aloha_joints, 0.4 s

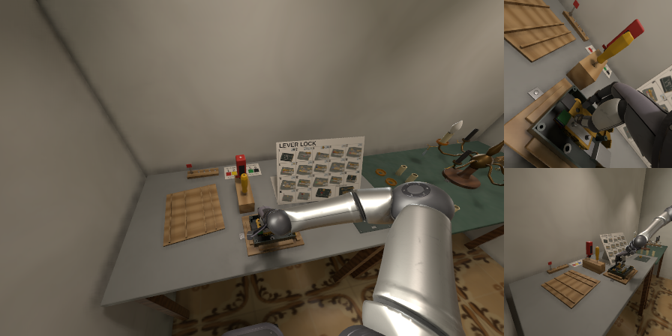R joints 106 51 46 125 33 53 -80, 454 -113 904, 1 4 -100, 100 3 1, 7, tips 13 27 104, 13 55 105, 6 38 53, -8 35 47. Torso joints 832. Base. Camera 132 -17 1510, 72 -13 -68, -17 -98 0
[1.847, 0.884, 0.794, 2.189, 0.583, 0.923, -1.402, 0.09, 0.013, 0.027, 0.104, 0.013, 0.055, 0.105, 0.006, 0.038, 0.053, -0.008, 0.035, 0.047, 0.832, 0.000, 0.000, 0.000]

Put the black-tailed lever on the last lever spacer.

[1.849, 0.959, 0.746, 2.201, 0.537, 0.891, -1.420, 0.00, 0.013, 0.033, 0.102, 0.014, 0.047, 0.103, 0.006, 0.038, 0.053, -0.008, 0.035, 0.048, 0.832, 0.000, 0.000, 0.000]
